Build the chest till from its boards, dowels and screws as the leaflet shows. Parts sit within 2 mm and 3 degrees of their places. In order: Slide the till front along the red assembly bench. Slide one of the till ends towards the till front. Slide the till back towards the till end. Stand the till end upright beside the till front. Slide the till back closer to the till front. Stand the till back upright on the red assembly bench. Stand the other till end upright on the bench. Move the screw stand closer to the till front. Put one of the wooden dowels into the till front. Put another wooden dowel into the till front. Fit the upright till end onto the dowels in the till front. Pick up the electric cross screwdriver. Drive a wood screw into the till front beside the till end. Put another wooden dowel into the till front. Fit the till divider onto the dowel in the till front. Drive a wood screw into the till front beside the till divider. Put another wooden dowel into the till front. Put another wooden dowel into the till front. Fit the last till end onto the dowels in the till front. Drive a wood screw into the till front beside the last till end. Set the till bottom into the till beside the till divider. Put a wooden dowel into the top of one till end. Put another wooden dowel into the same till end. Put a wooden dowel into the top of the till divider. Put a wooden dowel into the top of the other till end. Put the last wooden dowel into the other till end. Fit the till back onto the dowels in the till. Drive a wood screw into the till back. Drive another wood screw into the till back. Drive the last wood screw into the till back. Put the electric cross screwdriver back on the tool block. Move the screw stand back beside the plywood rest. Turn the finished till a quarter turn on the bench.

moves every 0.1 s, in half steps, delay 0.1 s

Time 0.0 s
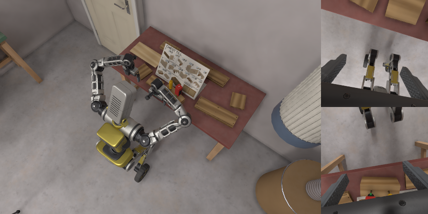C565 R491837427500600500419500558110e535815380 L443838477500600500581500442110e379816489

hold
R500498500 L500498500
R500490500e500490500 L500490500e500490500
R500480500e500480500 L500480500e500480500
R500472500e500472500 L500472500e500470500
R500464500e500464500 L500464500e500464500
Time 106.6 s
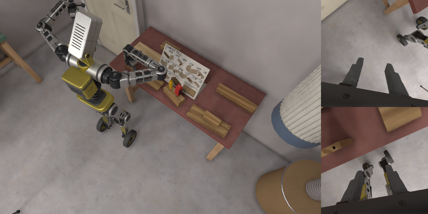C565 R440844501500600500565500424045e497795457 L324817602501600496515495401045e282785551

L476486517508482501500
hold
L501500502
hold
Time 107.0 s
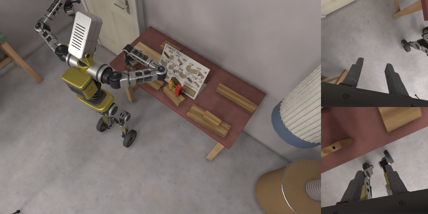C565 R440844502500600500565500424045e497795457 L319814605500600501527501404045e280784550

hold
B498500492
B494500479
B490500465
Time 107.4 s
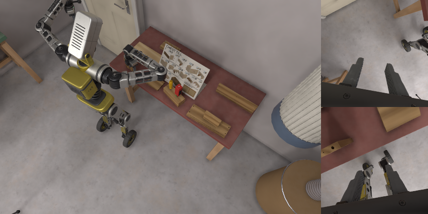C565 R441844499500600499562499422045e496795452 L323815606500600501524500403045e282784552

R500500497 L503498498 B487501452
R500500497 B485501441
B483501434
B482501431
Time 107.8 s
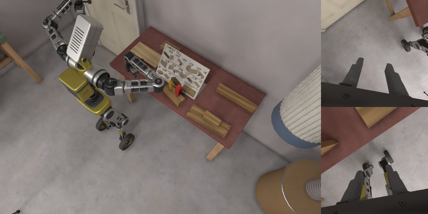C565 R444844480500600499548500412045e490795425 L346815606500600500507500400045e297784560

L500500500 B481501430
L502500501 B482501431
B483501437
L500500500 B486501446
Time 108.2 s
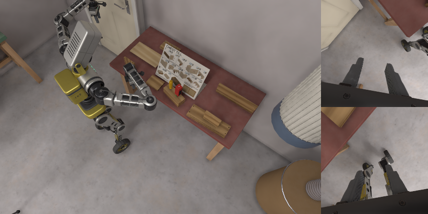C565 R443844460500600500531500405045e480795401 L371814602500600500488500401045e311784566

L497500501 B489501457
B492500469
L499502502 B496500483
L497500501 B502500492
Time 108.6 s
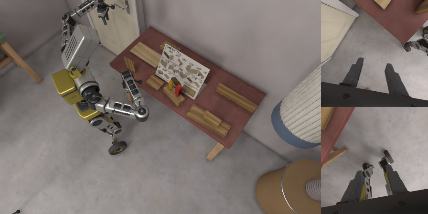C565 R440844447500600500519500402045e468795382 L386814597500600501476501403045e324784569

R501500503 B513500488
B526499475
B539499461
R504502500 L509502499 B549498451
